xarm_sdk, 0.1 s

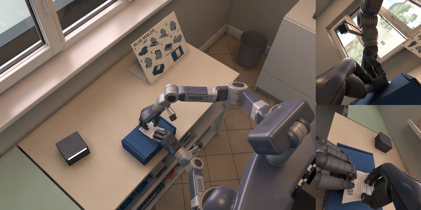R 583 -31 94, -2 -4 -100, 52 86 -5, 25, tips 15 27 124, 21 66 125, 4 67 125, -13 67 122, -28 70 110. L 523 -19 111, 90 -2 -44, -44 1 -90, 0, tips 15 -39 124, 21 -49 125, 4 -51 125, -12 -47 122, -28 -49 109. Base. Camera 41 560 1458, 36 -43 -83, -76 -65 1
right.set_servo_cartesian([582.8, -30.7, 93.9, -177.1, 0.1, 148.9])
right.set_gripper_position(217)
right.move_thumb(14.8, 27.0, 123.9)
right.move_index(20.8, 66.2, 125.5)
right.move_middle(4.4, 66.9, 125.1)
right.move_ring(-12.6, 67.1, 121.6)
right.move_little(-27.7, 69.5, 109.5)
left.set_servo_cartesian([523.4, -19.0, 111.1, -115.9, 0.1, -91.6])
left.set_gripper_position(0)
left.move_thumb(14.9, -38.6, 124.2)
left.move_index(21.3, -49.1, 125.1)
left.move_middle(4.3, -50.5, 125.3)
left.move_ring(-12.3, -46.7, 121.9)
left.move_little(-27.8, -48.8, 109.2)
base.move(0.0, 0.0, 0.0)

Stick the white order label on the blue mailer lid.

right.set_servo_cartesian([582.0, -31.1, 81.2, -177.0, 0.1, 148.9])
right.move_thumb(15.2, 27.5, 124.0)
right.move_index(20.8, 66.6, 126.0)
right.move_ring(-12.6, 67.3, 121.6)
right.move_little(-27.8, 69.3, 109.5)
left.set_servo_cartesian([524.0, -19.5, 114.7, -115.7, 0.1, -91.5])
left.move_thumb(16.2, -51.3, 119.6)
left.move_index(20.5, -45.9, 124.0)
left.move_middle(4.7, -45.6, 122.8)
left.move_ring(-12.3, -47.4, 121.9)
left.move_little(-27.7, -49.6, 109.1)
